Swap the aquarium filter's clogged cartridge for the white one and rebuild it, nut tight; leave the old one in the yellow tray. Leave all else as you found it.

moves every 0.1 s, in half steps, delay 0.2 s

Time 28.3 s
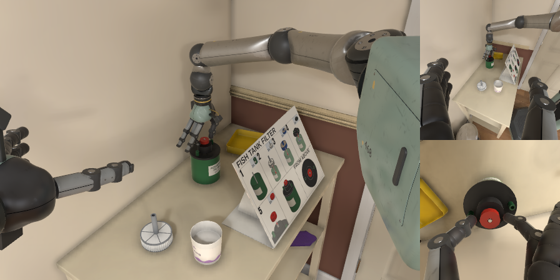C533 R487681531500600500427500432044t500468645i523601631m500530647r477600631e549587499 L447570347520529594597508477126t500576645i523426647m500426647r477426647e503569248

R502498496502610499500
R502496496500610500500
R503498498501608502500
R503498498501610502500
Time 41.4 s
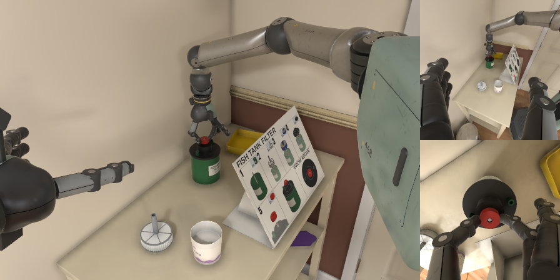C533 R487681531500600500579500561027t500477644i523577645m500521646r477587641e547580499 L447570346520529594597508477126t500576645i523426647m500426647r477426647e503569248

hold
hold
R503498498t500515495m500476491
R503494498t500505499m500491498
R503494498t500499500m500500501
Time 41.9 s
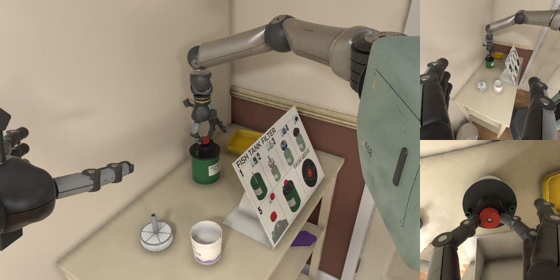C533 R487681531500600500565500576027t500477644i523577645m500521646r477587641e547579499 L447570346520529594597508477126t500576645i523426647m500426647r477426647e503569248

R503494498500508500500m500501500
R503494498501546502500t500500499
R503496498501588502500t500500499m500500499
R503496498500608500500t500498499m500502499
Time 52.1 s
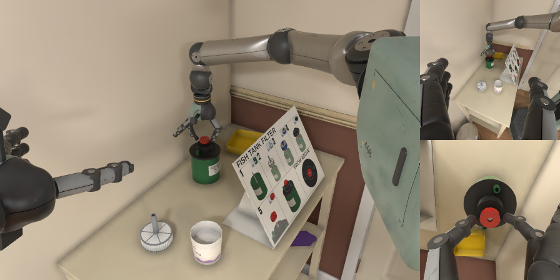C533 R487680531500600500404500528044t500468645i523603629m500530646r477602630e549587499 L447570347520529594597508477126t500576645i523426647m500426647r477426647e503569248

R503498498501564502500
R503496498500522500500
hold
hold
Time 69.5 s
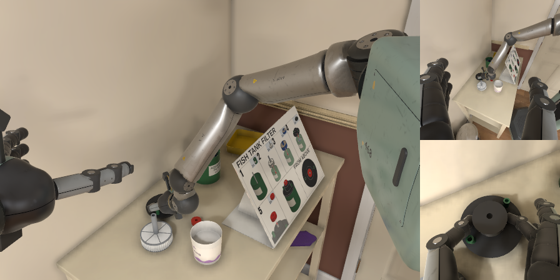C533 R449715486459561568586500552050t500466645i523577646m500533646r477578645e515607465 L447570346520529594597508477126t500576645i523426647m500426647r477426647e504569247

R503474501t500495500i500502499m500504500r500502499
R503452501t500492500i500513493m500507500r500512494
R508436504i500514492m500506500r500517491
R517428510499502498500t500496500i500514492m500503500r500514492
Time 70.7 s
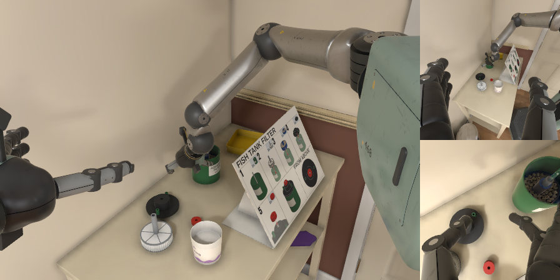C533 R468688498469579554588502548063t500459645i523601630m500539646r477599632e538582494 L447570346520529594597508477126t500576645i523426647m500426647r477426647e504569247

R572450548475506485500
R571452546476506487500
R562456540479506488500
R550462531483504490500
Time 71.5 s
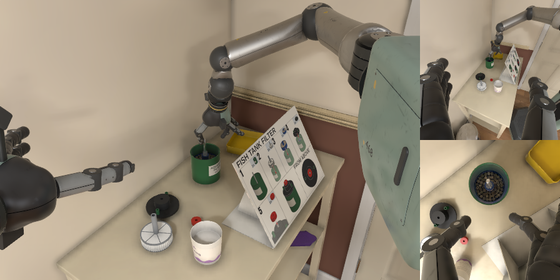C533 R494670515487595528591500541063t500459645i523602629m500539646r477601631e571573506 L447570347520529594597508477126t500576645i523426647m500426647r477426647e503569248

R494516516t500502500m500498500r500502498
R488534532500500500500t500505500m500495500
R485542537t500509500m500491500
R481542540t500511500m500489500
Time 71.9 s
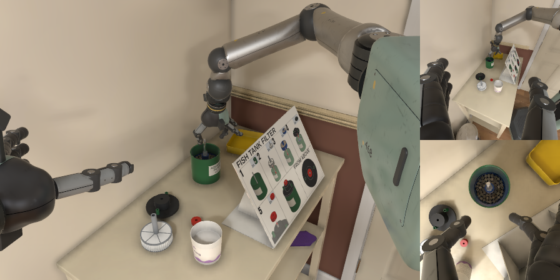C533 R493672517487595528591500541062t500459645i523602629m500539646r477600631e569573505 L447570346520529594597508477126t500576645i523426647m500426647r477426647e503569248

R481544540t500502500m500497500
R485542537t500509498i500497503m500486497r500501499
R488542528t500502500i500501500m500499500r500503497
R492546520t500505500m500497500r500503497
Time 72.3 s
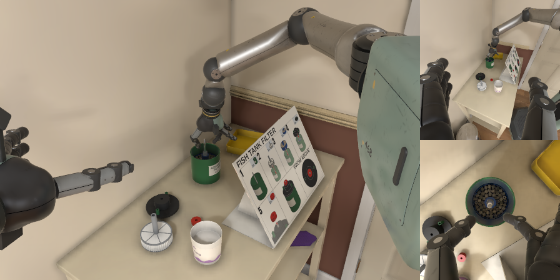C533 R488683526488595527591500541045t500467645i523602629m500530646r477600632e562576504 L447570347520529594597508477126t500576645i523426647m500426647r477426647e503569248

R498548511t500503500i500501499m500497500r500503497e466514490
R501546502t500511498i500498502m500483496r500501499
R501538497t500501501i500501499m500500501r500504497
R503530498t500500501r500503498
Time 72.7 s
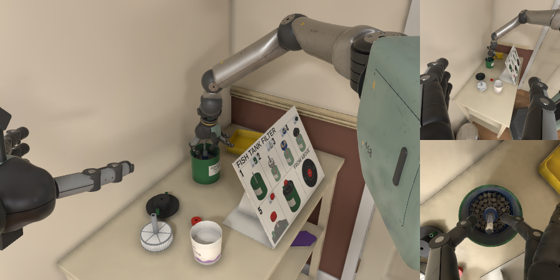C533 R487692530488595527591500541037t500471644i523602630m500526646r477599632e556579502 L447570347520529594597508477126t500576645i523426647m500426647r477426647e503569248

R502518496m500510503r500504496
hold
Rm500502500r500503498
Rt500499500r500502498
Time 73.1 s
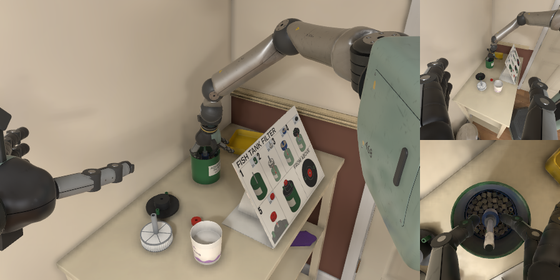C533 R486699530487595528591500541034t500473645i523601631m500525647r477600631e552582501 L447570347520529594597508477126t500576645i523426647m500426647r477426647e503569248

Rr500504496
Rr500502498
Rr500501499
R503496498
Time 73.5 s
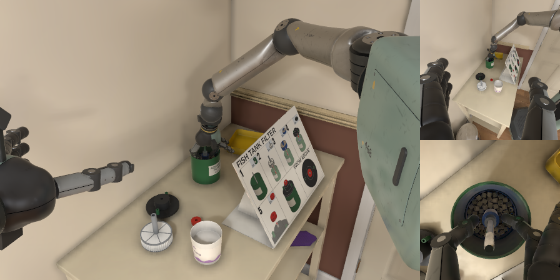C533 R486699530487595528591500541036t500473645i523601631m500526647r477602630e552582501 L447570347520529594597508477126t500576645i523426647m500426647r477426647e503569248

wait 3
Rt500504500m500497500
Rt500505500m500495500
Rt500505500
Rt500505500m500495500
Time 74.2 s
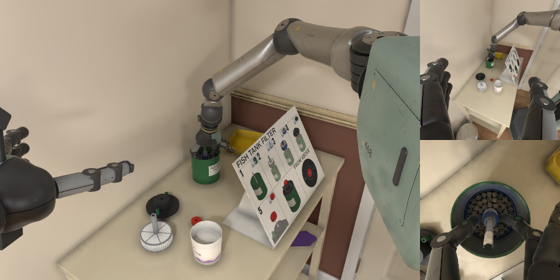C533 R487699530487595528591500541034t500474645i523601631m500525646r477602629e553582501 L447570347520529594597508477126t500576645i523426647m500426647r477426647e503569248

Rt500505500m500495500
Rt500505500m500495500
Rt500503500m500499500
Rt500508497i500500499m500489496r500498502
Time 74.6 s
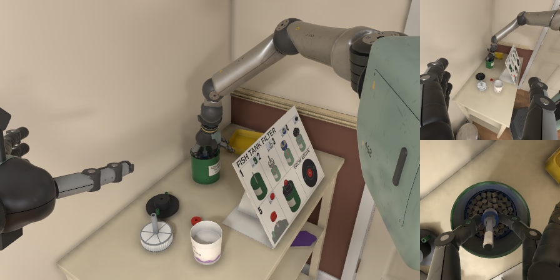C533 R487699530487595528591500541023t500479645i523601631m500520647r477602629e553582501 L447570347520529594597508477126t500576645i523426647m500426647r477426647e503569248

Rt500515494i500497502m500477490r500494505
Rt500521490i500494505m500468484
R501480497t500520491i500494505r500494505
R501452497t500521491i500495503r500494505
R501430497t500520491i500496503r500493505
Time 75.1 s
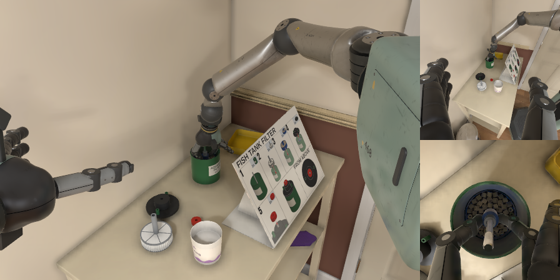C533 R487699530487595528591500541020t500481644i523595636m500519646r477598633e553582501 L447570347520529594597508477126t500576645i523426647m500426647r477426647e503569248

R503422498r500493505
R502420499i500495503r500493504
R501424497i500498501r500493504
R501426497r500493504
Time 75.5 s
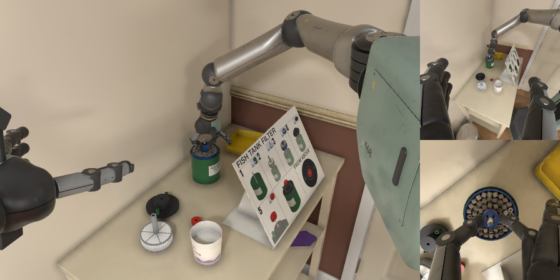C533 R487685530487595528591500541019t500481644i523591639m500519646r477590639e559577503 L447570347520529594597508477126t500576645i523426647m500426647r477426647e504569247

R500426500i500498501r500493504
R501424497i500496502r500494503
R500418490
R501428477500498500500i500496502m500469485
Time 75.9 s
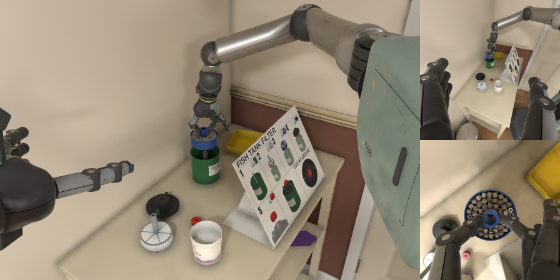C533 R486671530487595528591500541019t500481644i523588640m500519646r477583643e564573505 L447570347520529594597508477126t500576645i523426647m500426647r477426647e503569248

R500450458500496500500i500496502r500497501
R498482438502492499500
R497512415501488497500i500496502
R498534402499488498500e473500497
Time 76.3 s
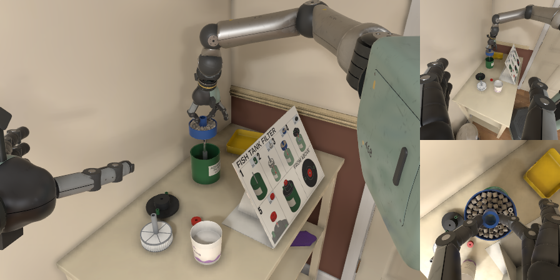C533 R486656524486595527590501543019t500481644i523582643m500519646r477578645e567571505 L447570347520529594597508477126t500576645i523426647m500426647r477426647e503569248

R497544400498488501500e468500496
R501556410498488501500
R501570421500488500500
R503584437500490500500
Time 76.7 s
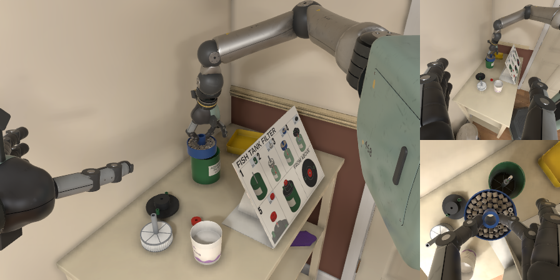C533 R485663506485595526586500550019t500481644i523580645m500519646r477577645e563571505 L447570347520529594597508477126t500576645i523426647m500426647r477426647e503569248

R501596456
R503602476
R502606489
R505596497e457532481
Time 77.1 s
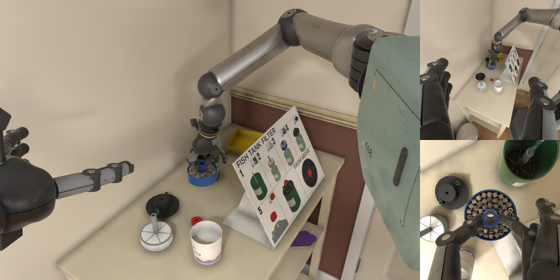C533 R484681493483595526583499556019t500481644i523579645m500519646r477577645e555576502 L447570346520529594597508477126t500576645i523426647m500426647r477426647e503569248

R504580499
R502558499
R503538498
R503520498
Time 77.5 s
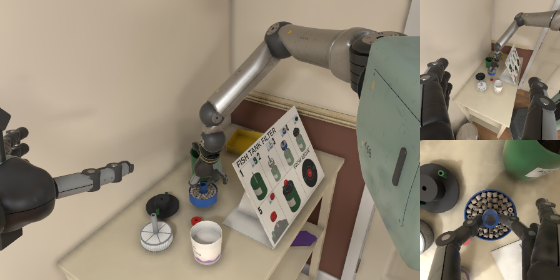C533 R484703492483595526583499556019t500481644i523579645m500519646r477577645e546583498 L447570347520529594597508477126t500576645i523426647m500426647r477426647e503569248

hold
hold
hold
hold
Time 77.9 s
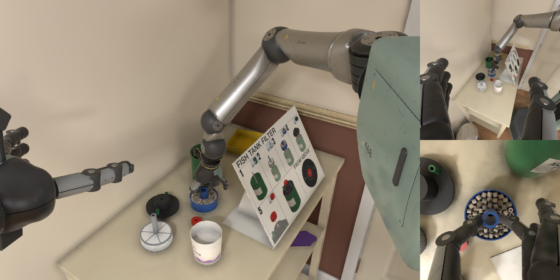C533 R485709491483595525583500556019t500481644i523579645m500519646r477577645e544586497 L447570346520529594597508477126t500576645i523426647m500426647r477426647e504569247

hold
hold
R500498500
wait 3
Rt500510496m500483494
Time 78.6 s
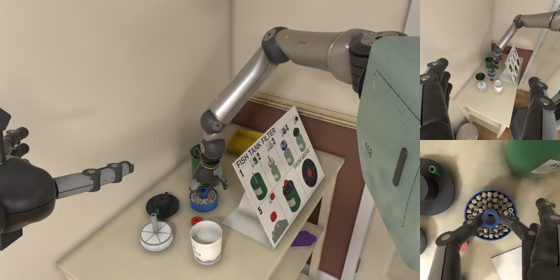C533 R484709492483595525583500556020t500481644i523579645m500519646r477577645e544586497 L447570346520529594597508477126t500576645i523426647m500426647r477426647e503569248

Rt500499500m500499500
R502496499m500501500
hold
Rt500500499
R502494499t500499500m500500499
R502472499t500495500i500502499m500504500r500502499
R501448502t500493500i500512493m500506500r500512494
R504434512503504501500i500514492m500506500r500514492
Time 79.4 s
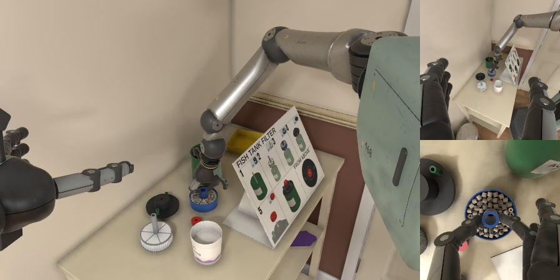C533 R484709492483595525583500556024t500479644i523579645m500521646r477577645e544586497 L447570346520529594597508477126t500576645i523426647m500426647r477426647e503569248

R504430524509510503500t500496500i500514492m500503500r500514492
R505438535518516505500i500513491r500513491
R505452545523520506500i500509493m500499500r500510493
R504460551526522506500i500504496r500509493
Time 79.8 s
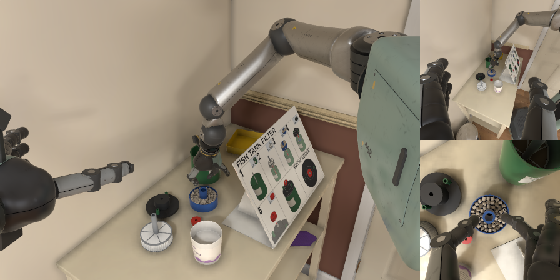C533 R484696495482594529585499553036t500473645i523592638m500527646r477589639e550580500 L447570346520529594597508477126t500576645i523426647m500426647r477426647e503569248

R506462554527522508500i500504496r500506495
R506462554528522509500
R507462556530522511500e478496493
R507462556528520512500e479496490
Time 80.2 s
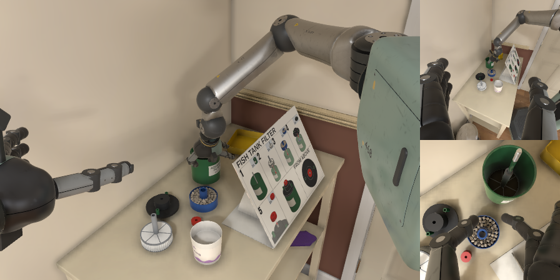C533 R485686506484586548592495539036t500472645i523599632m500526646r477600631e550579500 L447570346520529594597508477126t500576645i523426647m500426647r477426647e503569248

R506462554528520512500
R506466547524518510500
R505472538521514510500
R503484522
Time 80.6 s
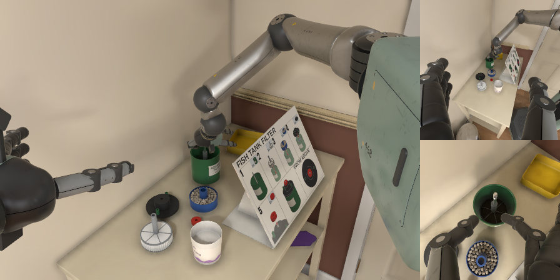C533 R487678519486573567597497523036t500472645i523602629m500526646r477602629e547578500 L447570346520529594597508477126t500576645i523426647m500426647r477426647e503569248

R502494506504502502500
hold
hold
R501526509t500501500m500499500
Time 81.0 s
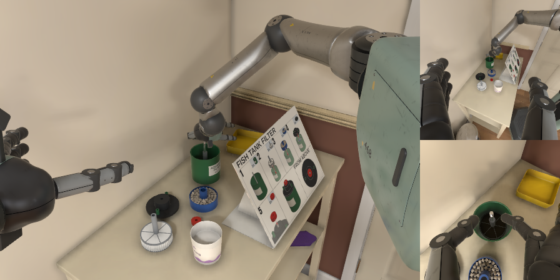C533 R487674525488566574599500517036t500472645i523602629m500526646r477602629e546579499 L447570347520529594597508477126t500576645i523426647m500426647r477426647e503569248

R501554519t500503499i500500501m500495499r500500501
R502564523t500501500i500501500m500499500r500501500
R501564519t500503500i500499501m500495499r500499501
R502556510t500500501i500499500m500502501r500499500
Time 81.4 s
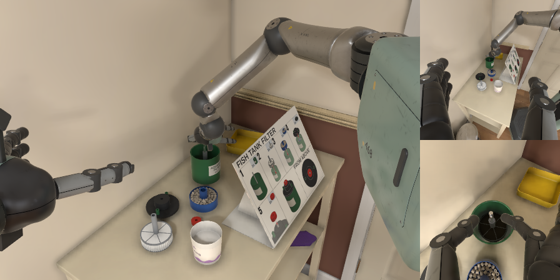C533 R487680527488566574599500516034t500473644i523602629m500525646r477603629e545581498 L447570346520529594597508477126t500576645i523426647m500426647r477426647e503569248

R502548503i500500499
R503536498i500502498r500501499
R502528496t500499500i500502498
R502514499
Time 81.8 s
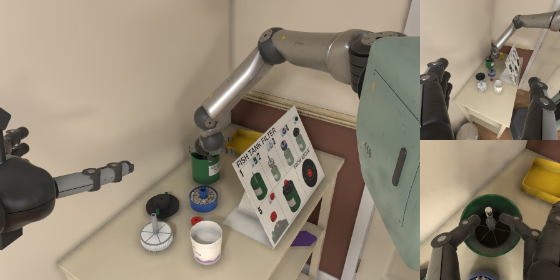C533 R486693530488566574599500516032t500474645i523599632m500524646r477601630e541587495 L447570347520529594597508477126t500576645i523426647m500426647r477426647e503569248

hold
hold
Rt500501500i500505495m500498500
Rt500505500m500495500
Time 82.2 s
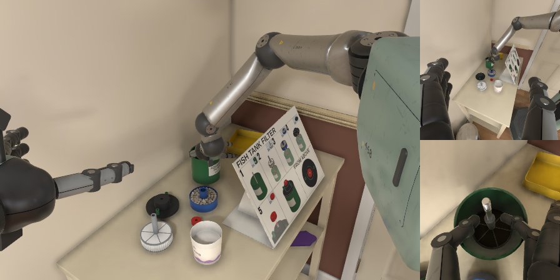C533 R486697530488566574599500516033t500474645i523598633m500525647r477603629e540589494 L447570346520529594597508477126t500576645i523426647m500426647r477426647e503569248

Rm500495500
Rm500495500
Rt500505500m500495500
Rt500505500m500495500
Rm500495500
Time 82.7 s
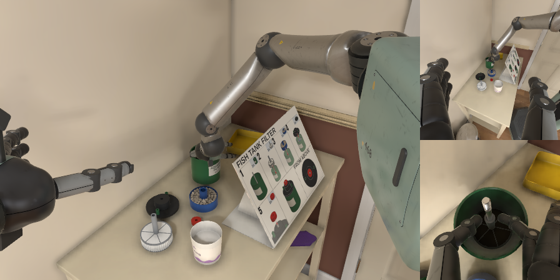C533 R486697530488566574599500517024t500478645i523598633m500520647r477603629e540589494 L447570347520529594597508477126t500576645i523426647m500426647r477426647e503569248

Rt500505500m500495500
Rt500505500m500495500
Rt500502500m500499499
Rt500507497i500503497m500488495r500498502
Rt500514493i500501500m500476488r500494505
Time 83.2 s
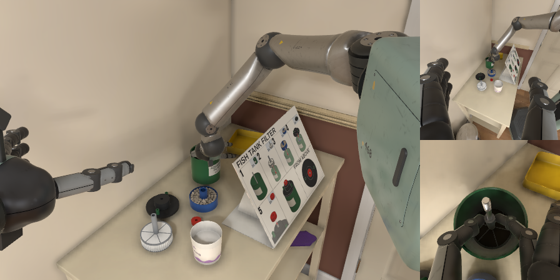C533 R486697530488566574599500517014t500483645i523598633m500515647r477603629e540589494 L447570346520529594597508477126t500576645i523426647m500426647r477426647e503569248

R503494498t500520490i500497502m500468482
R503470498i500495504m500470484r500494505
R501442497i500494505m500470484r500494505
R502428499i500493505r500494505e515462514
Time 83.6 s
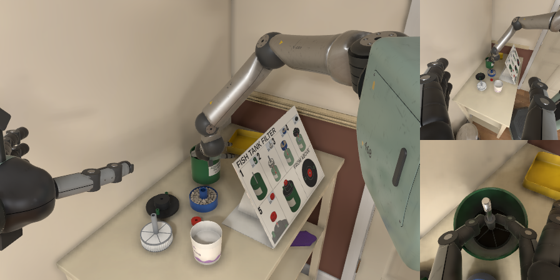C533 R486697530488566574599500517011t500485644i523598634m500513646r477600632e540589494 L447570347520529594597508477126t500576645i523426647m500426647r477426647e503569248

R502426496r500493505e516466513
R502426496r500493504
R502428499i500496502r500495503
R500428500i500496502r500495503
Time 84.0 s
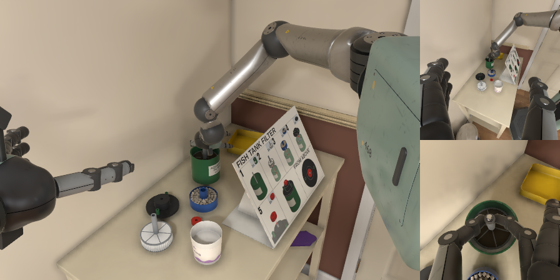C533 R486684530487566574599500517010t500485644i523590639m500513646r477592638e545581498 L447570347520529594597508477126t500576645i523426647m500426647r477426647e503569248

R502428499i500496502r500493504
R501428497i500495502r500494503
R502428499
R502430499i500495502r500497501
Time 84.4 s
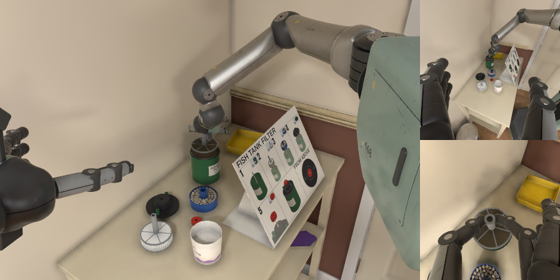C533 R486668530487566574599500517010t500485644i523585642m500513646r477585642e551576501 L447570347520529594597508477126t500576645i523426647m500426647r477426647e503569248

R502434499i500496502r500497501e501470502
R505436504e498458501
R514436513e510450500
R525450522502504499500e516460501
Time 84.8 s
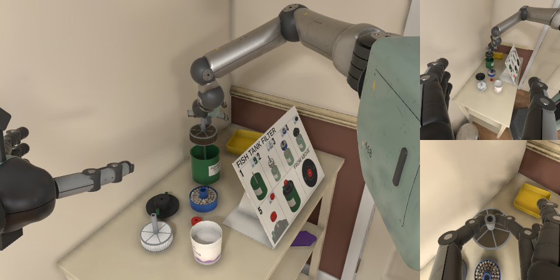C533 R487654530487566574599500517009t500485644i523580644m500513646r477580644e554571502 L447570347520529594597508477126t500576645i523426647m500426647r477426647e503569248

R538476537500510500500e521484505
R547508547500516500500e526510506
R555538554500516500500e528530509
R557554561500516500500e533536506
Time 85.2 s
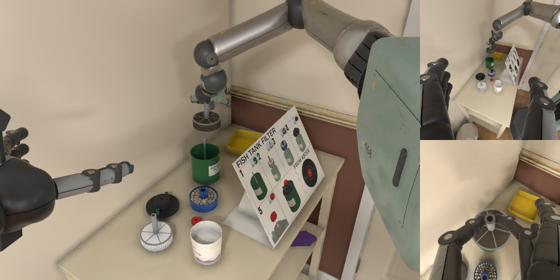C533 R491644535490566574599500514009t500485644i523578645m500513646r477578645e560564503 L447570346520528594597508477126t500576645i523426647m500426647r477426647e503569248

R558558562500516500500e531534506
R561558560500516500500
R559556557501514502500
R559556557501514502500
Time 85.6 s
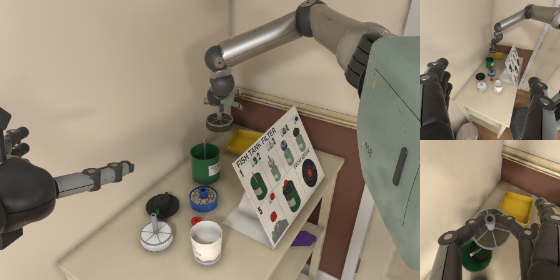C533 R503655548500567574600499501009t500485644i523578645m500513646r477578645e567571505 L447570347520529594597508477126t500576645i523426647m500426647r477426647e503569248

R560556558500514500500
R558558559500514500500
R557558558501514502500e488518496
R556554556503514501500e482524495
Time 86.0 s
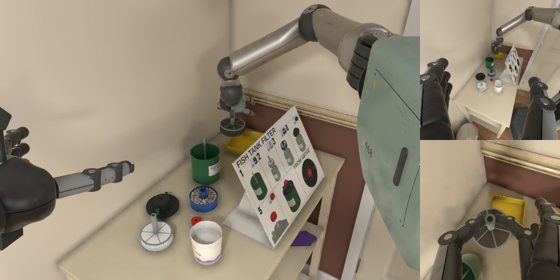C533 R516669562508567574599500489009t500485644i523578645m500513646r477578645e570574505 L447570347520529594597508477126t500576645i523426647m500426647r477426647e503569248

R554548550502512499500
R539536536500510500500
R520514515
R506500501
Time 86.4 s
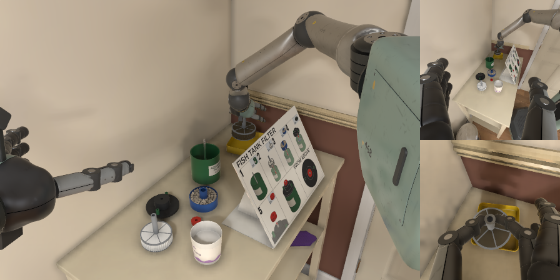C533 R528681574516566574598499479009t500485644i523578645m500513646r477578645e567579505 L447570347520529594597508477126t500576645i523426647m500426647r477426647e503569248

hold
hold
hold
R507522500
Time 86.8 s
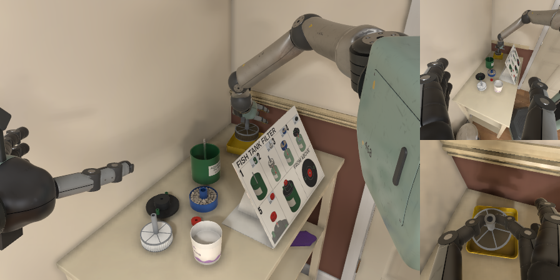C533 R530684577518566573597500477009t500485644i523578645m500513646r477578645e565580504 L447570347520529594597508477126t500576645i523426647m500426647r477426647e503569248

R511544502
R508548502e473534489
R503544498
R503534498
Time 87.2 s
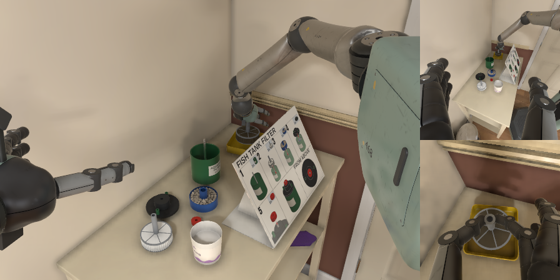C533 R531687577518566573597500477009t500485644i523578645m500513646r477578645e562582504 L447570347520529594597508477126t500576645i523426647m500426647r477426647e503569248

R501524497
R505510497
R502500496
hold
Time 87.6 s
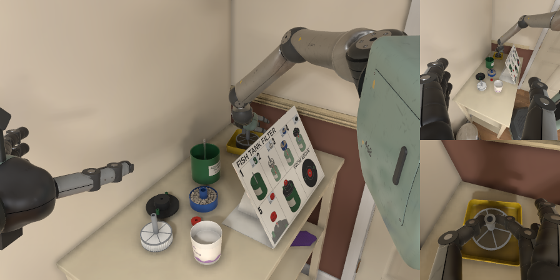C533 R531697578518566573597500477009t500485644i523578645m500513646r477578645e558588501 L447570347520529594597508477126t500576645i523426647m500426647r477426647e503569248

hold
Rt500514494m500477489r500499500
R502494499t500505498m500492497r500499500
Rt500499500m500500501r500501500
Rm500501500r500501500
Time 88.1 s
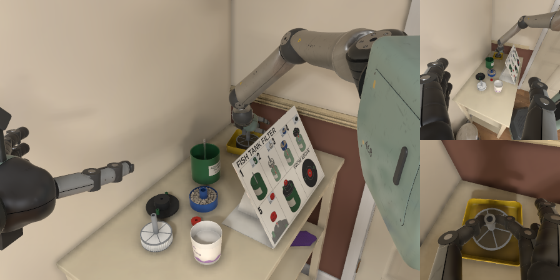C533 R531698577518566573597500477010t500485644i523578645m500513646r477578645e558589501 L447570347520529594597508477126t500576645i523426647m500426647r477426647e503569248

Rt500499500
R501492497m500500499
R501470497t500497500m500502499
R501446494t500492500i500508496m500507499r500508496
